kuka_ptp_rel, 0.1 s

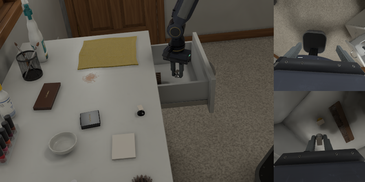R joints 72 56 -1 82 -13 23 -74, 206 -625 661, 0 0 -100, 22 -98 0, 24. L joints -42 36 5 92 -18 68 56, 371 -71 1051, 0 0 -100, 0 -100 0, 110. Torso joints 536. Camera 1157 100 1473, -55 -58 -60, -67 73 -9

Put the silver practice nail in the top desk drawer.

R: PTP_REL {A1 0.09, A2 2.20, A3 -0.05, A4 -1.76, A5 -0.07, A6 -0.45, A7 0.04}
R: GRIP(19.1)
